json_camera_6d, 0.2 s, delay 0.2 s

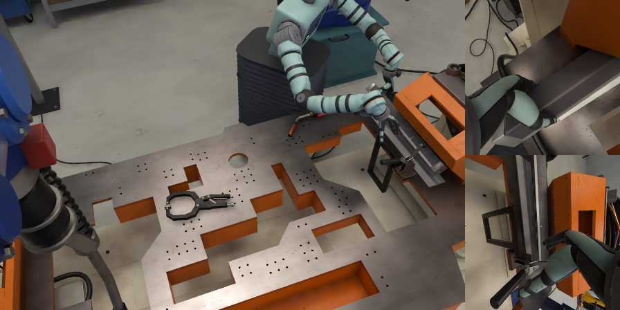R 628 -74 1690, 22 92 33, 76 -37 54, 81, tips 13 -10 103, 17 89 104, 3 89 105. L 709 -271 2018, -55 80 23, -68 -27 -68, 43, tips 12 -17 104, 16 -73 105, 2 -73 106. Base. Camera 1435, -6 -66 -75
{"right": {"position": [0.628, -0.074, 1.690], "rotation": [-0.613, -0.132, 0.779, 0.760, -0.368, 0.536], "gripper": 0.081, "thumb": [0.013, -0.010, 0.103], "index": [0.017, 0.089, 0.104], "middle": [0.003, 0.089, 0.105]}, "left": {"position": [0.709, -0.271, 2.018], "rotation": [0.489, 0.532, -0.692, -0.679, -0.266, -0.684], "gripper": 0.043, "thumb": [0.012, -0.017, 0.104], "index": [0.016, -0.073, 0.105], "middle": [0.002, -0.073, 0.106]}, "base": [0.000, 0.000, 0.000]}

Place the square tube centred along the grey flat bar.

{"right": {"position": [0.628, -0.075, 1.690], "rotation": [-0.613, -0.131, 0.779, 0.760, -0.368, 0.536], "gripper": 0.081, "thumb": [0.013, -0.010, 0.103], "index": [0.017, 0.089, 0.104], "middle": [0.003, 0.090, 0.105]}, "left": {"position": [0.717, -0.255, 1.998], "rotation": [0.451, 0.542, -0.709, -0.695, -0.285, -0.660], "gripper": 0.029, "thumb": [0.017, -0.054, 0.088], "index": [0.017, -0.039, 0.097], "middle": [0.003, -0.052, 0.101]}, "base": [0.000, 0.000, 0.000]}
